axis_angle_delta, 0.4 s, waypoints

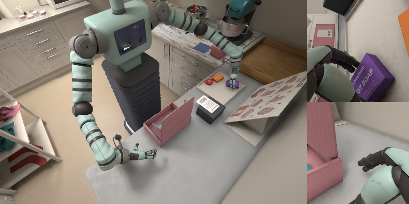R 478 -272 975, -28 62 -73, 90 44 3, 81, tips 13 -10 103, 18 89 104, 3 89 105. L 510 478 922, 27 14 -95, -49 87 -1, 71, tips 12 2 105, 18 -80 106, 3 -81 105. Base. Camera 721 -366 1676, -50 35 -79, 65 76 -7

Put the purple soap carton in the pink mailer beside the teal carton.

right position: 0.0 0.0 0.0; rotation: 0.99 0.06 0.15 0.1; thumb: 0.0 0.1 0.0; index: 0.0 -0.1 0.0; middle: 0.0 0.0 0.0
left position: 0.1 0.1 -0.2; rotation: 0.91 -0.24 0.34 0.2; gripper: 6.4; thumb: 0.0 -0.5 0.0; index: 0.0 0.5 0.0; middle: 0.0 0.6 0.0
base: 0.0 0.0 0.0
